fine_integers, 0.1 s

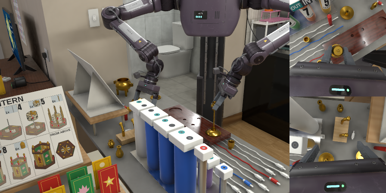R 413 -257 152, 37 -21 -90, -50 -87 0, 110. L 368 78 177, 13 -48 -87, -97 -26 0, 31. Base. Camera 1552 199 733, -86 -33 -39, -34 94 -5
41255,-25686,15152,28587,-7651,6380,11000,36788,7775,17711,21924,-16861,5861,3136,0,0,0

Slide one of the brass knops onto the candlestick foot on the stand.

41261,-25697,15145,28588,-7649,6382,11000,36735,7781,14784,21932,-16855,5894,3,-17,5,0
